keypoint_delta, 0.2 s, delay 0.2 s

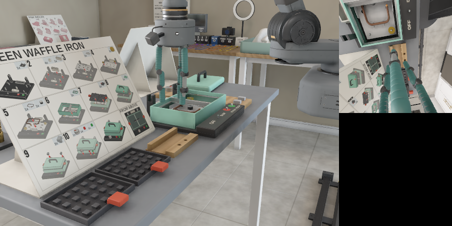R 15 235 875, 1 100 1, 100 -1 8, 51. Base. Camera 355, 0 31 95, 100 0 0

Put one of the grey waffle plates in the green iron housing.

R473500408509499459488500539 B500500500
